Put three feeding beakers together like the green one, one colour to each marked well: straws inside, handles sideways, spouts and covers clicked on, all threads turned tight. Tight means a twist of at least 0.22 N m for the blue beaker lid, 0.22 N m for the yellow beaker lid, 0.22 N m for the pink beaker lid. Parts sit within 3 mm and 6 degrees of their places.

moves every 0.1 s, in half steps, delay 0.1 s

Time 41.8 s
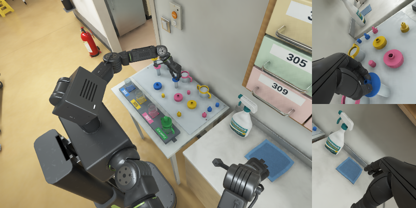C554 R549676294500600500579500561081t513490603i518589604m503590605r489590602l476588586e494665223 L494732461500600500416500554004t513470603i520452605m505454605r492467551l482467546e409675446

L498478500r500500498l500500498
L498448500
L498408500e491456507
L494376499i499505498r500499499l500499499e490442510
L490358498e490432510
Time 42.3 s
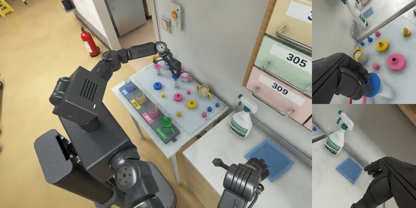C554 R550676294500600500579500561081t513490603i518589604m503590605r489590602l476588586e494665223 L494722461500600500416500554004t513470603i520452605m505454605r492467549l482467544e408672447

L467368501
L433396501
L394432504r499499499l500499499
L363464505
L345486504
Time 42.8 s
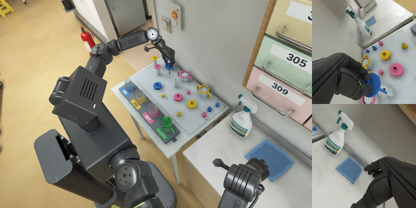C554 R550677294500600500579500561081t513490603i518589604m503590605r489590602l476588586e493664223 L484700461501600501416500554004t513470603i520452605m505454605r492465548l482465543e398661449

L339496503
L337500503498500502500r500499499
L337500503
L335502502
L335502504
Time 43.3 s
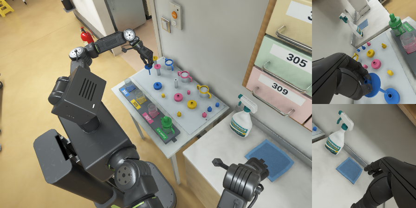C554 R549676294500600500579500561081t513490603i518589604m503590605r489590602l476588586e494664223 L452699462501600501416500554004t513470603i520452605m505454605r491464547l482465543e369661446

L337506505
L339512503
L360522503
L392534500e437494455
L431534500e460500471
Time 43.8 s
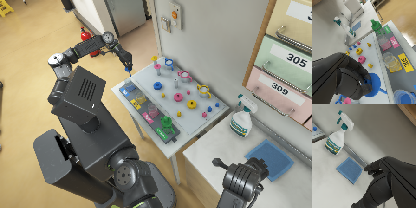C554 R549676294500600500579500561081t513490603i518589604m503590605r489590602l476588586e494664223 L421702463501600500416500554004t513470603i520452605m505454605r491464547l482465543e345658434

L465524500
L486512500
hold
hold
hold
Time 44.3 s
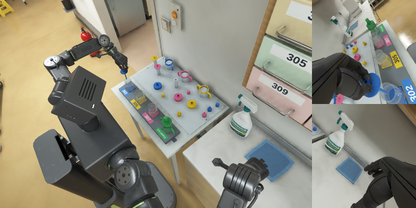C554 R549676294500600500579500561081t513490603i518589604m503590605r489590602l476588586e494664223 L414706463500600500416500554004t513470603i520452605m505454605r491464547l482465543e341658431

L498528498
L498556498
L498580498
L496586497
L496576497
L496558497
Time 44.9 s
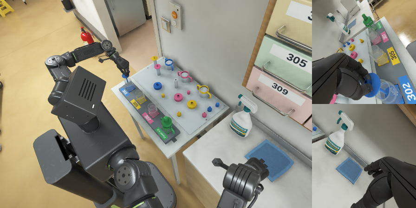C554 R549676294500600500579500561081t513490603i518589604m503590605r489590602l476588586e494664223 L414716463500600499416500554004t513470603i520452605m505454605r491464547l482465543e342659431

L498540498
L498528498
L498518498
L498512498
hold
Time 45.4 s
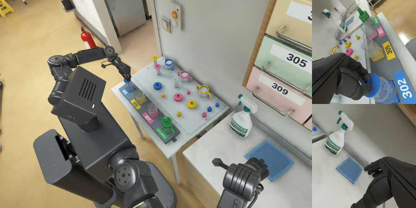C554 R549676294500600500579500561081t513490603i518589604m503590605r489590602l476588586e494664223 L414726463500600500416500554004t513470603i520452605m505454605r491464547l482465543e343660433

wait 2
Lt501496499i500502499m500502499
Lt500499500i500499500m500500501
Lt500501500m500499500
L498498500t500502500i500498500m500498500
L498484500t500502500i500498500m500497500
L500466500t500503500i500497500m500496500
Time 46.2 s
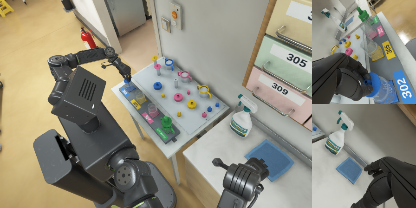C554 R549676294500600500579500561081t513490603i518589604m503590605r489590602l476588586e494664223 L414726463500600500416500554008t513472604i520450605m505452605r491464547l482465543e343660433

L503446505500496500500t500509500i500491500m500489500r500501503l500501503
L512436514500490500500t500514500i500486500m500485500
L535450544500474500500t500511500m500487500r500502506l501502505
L560470575500458500500r500500504l500500503
L582488603500444500500r500500502
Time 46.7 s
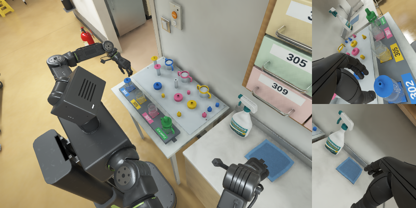C554 R549676294500600500579500561081t513490603i518589604m503590605r489590602l476588586e494664223 L417716467500600500412500547035t513485604i520437605m505437605r492466551l482467547e343659433

L596496616500436500500r500500502l500500501
L601498623502432498500r500501503l500500501
L601498623502430498500e597514549
L601498623502428498500l500500501e606508544
L601502625504428499500
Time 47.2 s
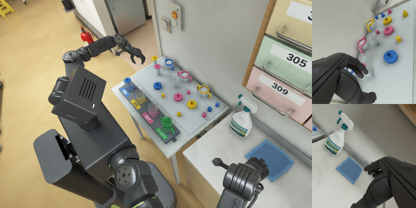C554 R549676294500600500579500561081t513490603i518589604m503590605r489590602l476588586e494664223 L437716491500600498400500504038t513486604i520435605m505435605r492467555l481466548e359663443

L599522624504430501500l501501502
L594542617504432501500l501501501
L576554592504446501500
L554554564504460501500
L528538535
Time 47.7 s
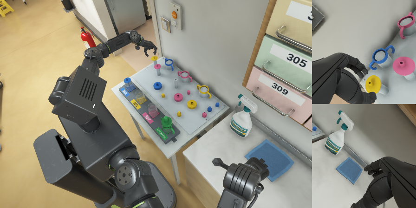C554 R550676294500600500579500561081t513490603i518589604m503590605r489590602l476588586e494664223 L455722514500600498408499460038t513486604i520435605m505435605r492467556l482467550e386666449

hold
hold
hold
hold
hold
L500514500t500495500i500505500m500505500
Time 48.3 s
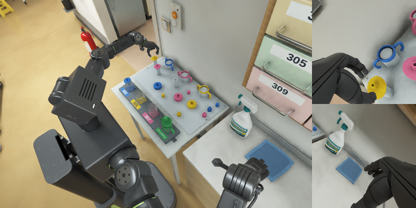C554 R549676294500600500579500561081t513490603i518589604m503590605r489590602l476588586e494664223 L458726517500600500411500454038t513486604i520435605m505435605r492467556l482467550e394669449

L500526498t500490500i500511500m500510500
L498532498500500498500t500489500i500511500m500511500
L498528498t500490500i500511500m500511500
L498520498t500492500i500505500m500504500
Lt500498500i500504500m500504500
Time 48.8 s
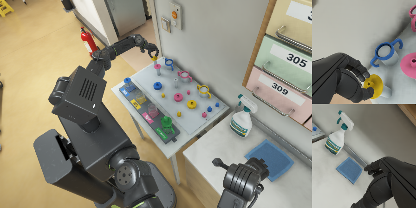C554 R549676294500600500579500561081t513490603i518589604m503590605r489590602l476588586e494664223 L458730517500600500411500454016t513476604i520447605m505446605r492467556l482467550e395671449

L498504498t500498500
Lt500501500i500501500m500501500
Lt500495499i500503499m500502499r500499499l500500499
Lt501490497i499505498m500504498r500500497l500500498
Lm500505498l501500498
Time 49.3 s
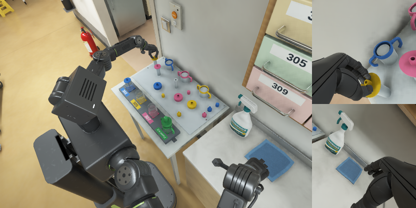C554 R549676294500600500579500561081t513490603i518589604m503590605r489590602l476588586e494664223 L458732517500600500411500454008t513472604i520451605m505451605r492466555l482467549e395672449

Li499504499l501500498
Li499505499r500500498l501500498
L500498500500498500500r500500498
L498492500t501492497r500500498l500500498
L498478500500500500500t501491497i499505498r500500498l500500498
L498448498
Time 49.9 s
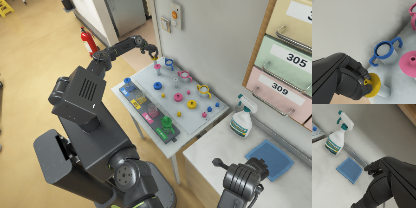C554 R549676294500600500579500561081t513490603i518589604m503590605r489590602l476588586e494664223 L458732517500600500411500454005t513470603i520452605m505453604r492467551l483467546e395672449

L498408498r500500498l500499498e483452507
L498380498
L496372497
L493392483500504500500t501492498r500499499l500499499
L487430459500510500500
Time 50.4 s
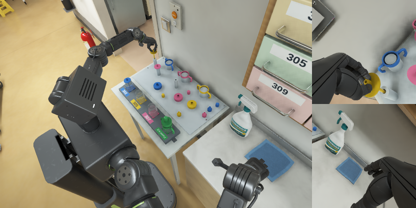C554 R549676294500600500579500561081t513490603i518589604m503590605r489590602l476588586e493664223 L458715517500600500411500454004t512470603i520452605m505453604r492467549l482466544e391663450

L478464427500518500500
L469486393500526500500
L462494368498532500500r500499499
L458498355498536500500
L457500349498536500500
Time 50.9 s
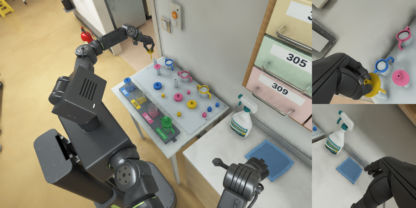C554 R549676294500600500579500561081t513490603i518589604m503590605r489590602l476588586e494664223 L454706502500600501406500465004t512470604i520452605m505453604r492466548l482465543e375660448

L459500349498538500500
L459500349498538500500i499506498r499499499
L459500349498538500500
L459500349498538502500
L459500349498538502500
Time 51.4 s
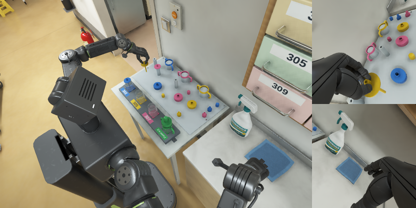C554 R549676294500600500579500561081t513490603i518589604m503590605r489590602l476588586e494664223 L446706473500600501400501490004t512470604i520452605m505453604r491464547l482465543e355660441

L458500351498536502500
L458502353496536499500e446504460
Re503506505 L463502372496532499500e455506466
L472500402496526499500
L482500438
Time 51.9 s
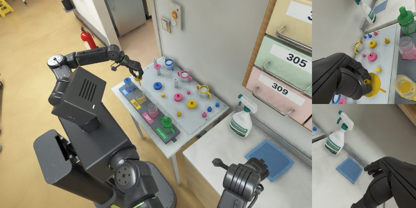C554 R549676294500600500579500561081t513490603i518589604m503590605r489590602l476588586e494665223 L438706443500600501401500515004t512470604i520452605m505453604r491464547l482465543e343660432

L492500466
hold
L497500495500502500500
hold
hold
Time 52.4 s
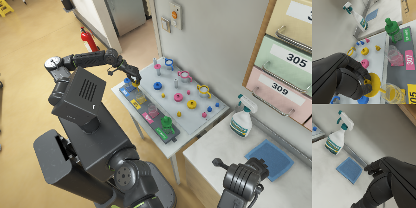C554 R549676294500600500579500561081t513490603i518589604m503590605r489590602l476588586e494665223 L436706436500600500402500521004t512470604i520452605m505453604r491464547l482465543e340660430

L498528498
L496558497
L496580497
L496586497
L496574497500500500500
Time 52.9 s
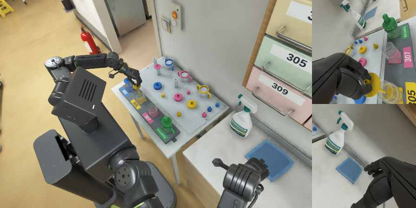C554 R549676294500600500579500561081t513490603i518589604m503590605r489590602l476588586e494665223 L436713435500600500402500522004t512470604i520452605m505453604r491464547l482465543e341660431

L496558497t502492497
L496540499
L498528500
L498518500
L498512500
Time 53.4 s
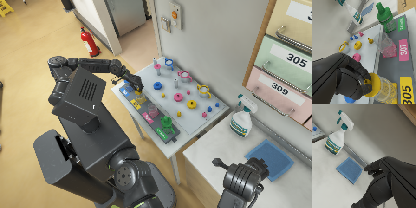C554 R549676294500600500579500561081t513490603i518589604m503590605r489590602l476588586e494665223 L435725435500600500402500522004t513470603i520452605m505453604r491464547l482465543e343661432

hold
hold
hold
Lt502494498i499504498
Lt501498500i500501500m500501500
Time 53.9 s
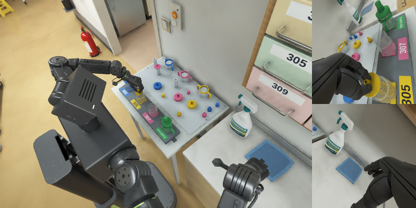C554 R549676294500600500579500561081t513490603i518589604m503590605r489590602l476588586e494665223 L435726435500600500402500522004t513470603i520452605m505453604r491464547l482465543e343661433

Lt500501500i500499500m500499500
L498498498t500501500i500499500m500498500
L498484498t500502500i500498500m500497500
L498468500t500502500i500497500m500497500
L503446507t500506500i500493500m500494500r500501501l500500501
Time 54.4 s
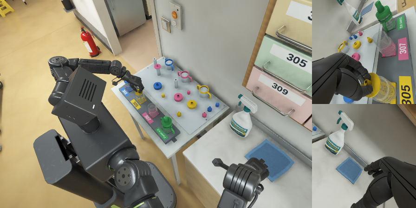C554 R549676294500600500579500561081t513490603i518589604m503590605r489590602l476588586e494665223 L435725435500600500402500522009t513472604i520450605m505451604r491464547l482465543e343661432

L507438517t500512500i500488500m500488501r500502503l501502502
L522450548t500512500i500487500m500487501r500501505l500502504
L539470584m500490501l500501503
L554488613r500500502l500500502
L561496628r500499503l501500501e584502555
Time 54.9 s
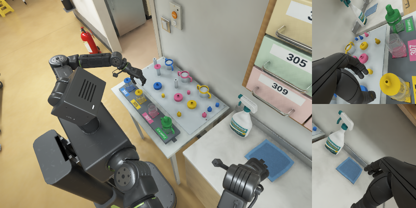C554 R549676294500600500579500561081t513490603i518589604m503590605r489590602l476588586e494665223 L439716444500600500402500522036t512485604i520436605m505436605r491466551l482467546e345661434

L564498635l501500501e592500554
L564498637l500500501e601500552
L564498637r500500502l500500501e610500547
L564502637l500500501
L564522637l500500501
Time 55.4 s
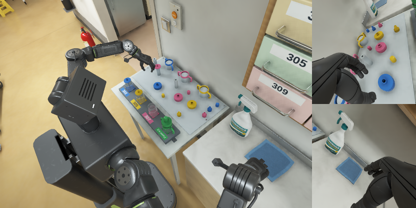C554 R549676294500600500579500561081t513490603i518589604m503590605r489590602l476588586e494665223 L453716471500600499402500522038t512486604i520435605m505435605r491465554l482467548e364661444

L561544630r500501501l500500501
L547556603l500500501
L532554572l501500501
L516538539
hold
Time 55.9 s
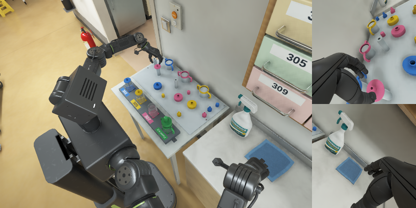C554 R550676294500600500579500561081t513490603i518589604m503590605r489590602l476588586e494665223 L463724493500600499402501522038t512486604i520435605m505435605r492466556l482467549e389666449

L499508504
hold
hold
hold
L500512498t500495500i500505500m500505500
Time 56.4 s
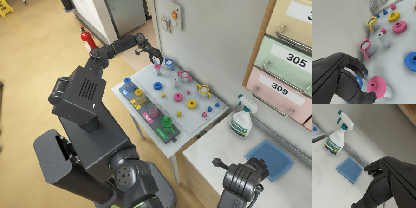C554 R549676294500600500579500561081t513490603i518589604m503590605r489590602l476588586e494665223 L464726495500600500402500522038t512486604i520435605m505435605r492466556l482467550e392668449

L500524498t500490500i500511500m500511500
L500532498t500489500i500512500m500512500
L498530498t500490501i500511500m500511500
L498520498t500493501i500505500m500505500
L498510498t500498500i500504500m500503500
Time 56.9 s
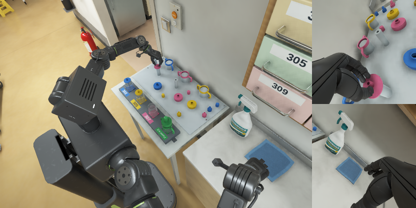C554 R549676294500600500579500561081t513490603i518589604m503590605r489590602l476588586e494665223 L464731495500600500402500522013t512474605i520448605m505449605r492466556l482467550e394670449

Lt500499500i500501500
Lt501495498i499504499m500504499r500500499
Lt501490497i499505498m500506498r500500497l500500498
Lt501489496i499506498
Lt501490497
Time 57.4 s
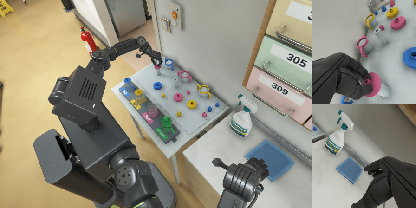C554 R549676294500600500579500561081t513490603i518589604m503590605r489590602l476588586e494665223 L464732494500600500402500522005t513471604i520451605m505453604r492466554l482467549e394671449

Lr500500498l501500498
Lr500500498
Lr500500498l501499498
L498492498t501495499i499504499m499501500r500500498l500500498
L498478498r500500498l500500498
L498448500r500500498l500500498
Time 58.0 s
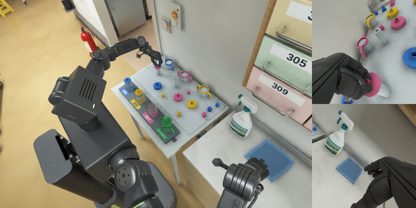C554 R549676294500600500579500561081t513490603i518589604m503590605r489590602l476588586e494665223 L464731494500600500402500522005t512470604i520451605m505454604r492466551l483466546e394670449

L498408500t501493498i499505499m500503499r500499498l500499499e489452506
L498376498
L497358491
L495368471500504500500t501492498i499506498r500499499l500499499
L492394438500510500500t502491497i499507497
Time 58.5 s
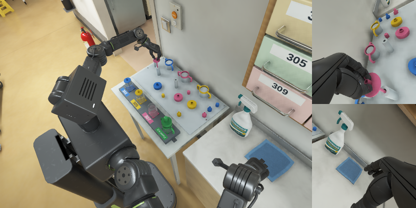C554 R549676294500600500579500561081t513490603i518589604m503590605r489590602l476588586e494664223 L464714494500600500402500522004t512470604i520452606m505454605r492466549l482466544e390662450

L490432403500518500500t502490497m500503498
L487464374500522502500r500499499
L486484358498526502500
L485496349498526500500
L485500347498528500500e447498487
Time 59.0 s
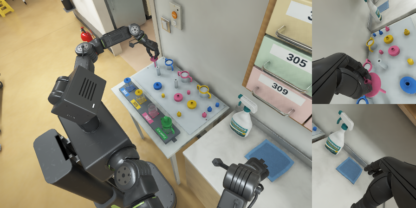C554 R549676294500600500579500561081t513490603i518589604m503590605r489590602l476588586e494664223 L463700476500600501405499532003t512470604i520452605m505455604r492464547l482465543e378657448

L486502345498528500500e457498489
L486500345498528500500e467498490
L486502345498526500500e475498492
L486500345498526500500
L485502347498526500500
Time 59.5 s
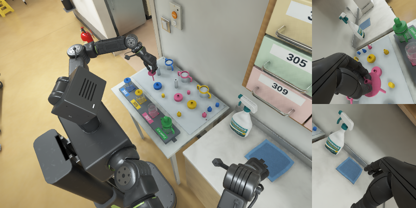C554 R549676294500600500579500561081t513490603i518589604m503590605r489590602l476588586e494665223 L460699445500600502413499549003t512470604i520452605m505455604r492464547l482465543e368656446

L485504347496528501500
L487512350496528501500
L488524368496524501500
L491534399498518500500
L493534436
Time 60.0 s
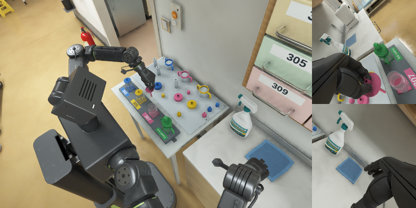C554 R549676294500600500579500561081t513490603i518589604m503590605r489590602l476588586e494665223 L458701416500600501423499564003t512470604i520452605m505455604r492464547l482465543e369656446

L494524466498506500500
hold
hold
hold
hold
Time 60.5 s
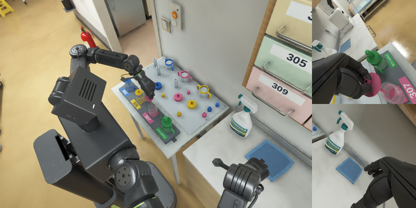C554 R549676294500600500579500561081t513490603i518589604m503590605r489590602l476588586e494665223 L457706408500600500426500568003t512470604i520452605m505455604r492464547l482465543e371658447

L498524500
L498548500
L498566500t503490497i498508498m500502500
L498572500
L498574500e510514504
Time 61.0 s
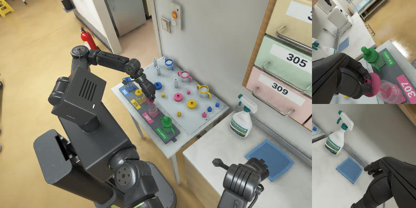C554 R549676294500600500579500561081t513490603i518589604m503590605r489590602l476588586e494665223 L457713408500600500426500568003t512469604i520452606m505454605r492464547l482465543e371660447

L496572499
L496556499
L498538500
L498522500
L498512500
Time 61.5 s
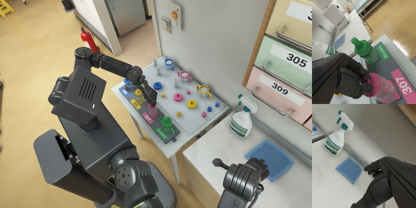C554 R549676294500600500579500561081t513490603i518589604m503590605r489590602l476588586e494665223 L457725408500600500426500568003t513469604i520452606m505454605r492464547l482465543e373663447

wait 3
Lt501495498i499504498m500501499
Lt500499500i500499500m500499500
Lt500501500
L498498500t500501500i500498500m500498500
L498486500t500502500i500497500m500497500
L498468500t500503500i500497500m500496500
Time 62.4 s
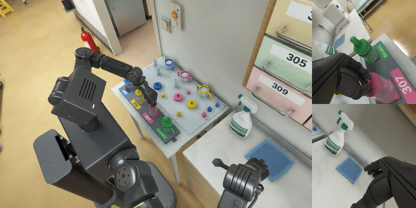C554 R549676294500600500579500561081t513490603i518589604m503590605r489590602l476588586e494665223 L457726408500600500426500568007t512472604i520450606m505453605r492464547l482465543e374663448

L504446501500498498500t500508500i500491500m500490501r500500501l500501503
L517436507500496498500t500513500i500487500m500486501r500502505
L547448520500488500500t501517500i500484500m500482501l500502505
L581470534500480500500t501518500i500483500m500482500r500501503
L608488545500472500500t500519500i500483500m500482500r500500502l500500502e591492515
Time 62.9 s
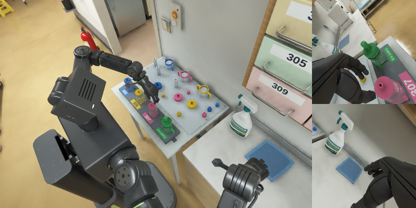C554 R549676294500600500579500561081t513490603i518589604m503590605r489590602l476588586e494665223 L461716409500600500424500565039t513487605i520435606m505435606r492466552l482467547e374661448

L625496550500468500500i500487499m500486499r500500502l501500501e602490511
L631498553500466498500l501500501e605488506
L631498553500466498500r500500502
L631498555500466498500i500499500l500500501
L633498555502466498500r500500502l500500501
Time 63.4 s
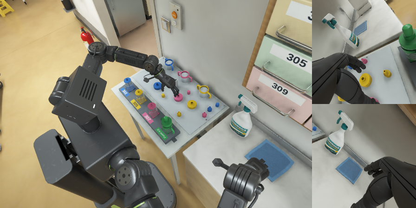C554 R550676294500600500579500561081t513490603i518589604m503590605r489590602l476588586e494665223 L487716420499600499412500547071t512503605i520419605m505419605r492466554l482467549e394659450

L633498555502466498500
L635502555502464498500e615504471
L633514555502464498500e620510462
L633532555503464496500e622520452
L631568555503466496500
